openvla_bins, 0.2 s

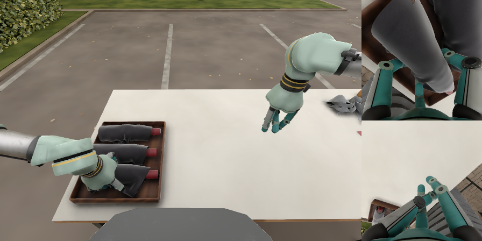R 295 13 558, 0 70 71, 1 71 -70, 30, tips 0 34 130, 13 13 155, -16 8 156. L -229 196 566, 0 51 86, 0 -86 51, 52, tips 0 51 146, 17 -19 143, -17 -20 144. Base. Head 0 45. Camera 1395, 0 -70 -71

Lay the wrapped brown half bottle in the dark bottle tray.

128 128 128 128 128 128 54 128 128 128 128 128 128 128 128 128 128 132 126 128 128 128 67 128 128 128 128 128 128 128 128 128 128 128 128 128 128
